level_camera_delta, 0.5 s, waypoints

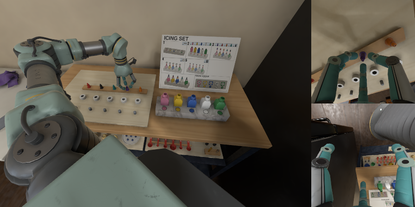R 395 280 -9, 0 100 0, -76 0 65, 142, tips 0 -82 147, 71 41 147, -71 41 147. L -169 487 565, 0 100 0, 99 0 -10, 28, tips 0 22 147, 20 -12 146, -19 -10 147. Base. Head 41 49. Camera 1402, 0 75 66, 100 0 0

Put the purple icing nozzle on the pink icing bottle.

R500500500 L500515500500500500482t500490500i493504500m509506500 B500500500 E499500
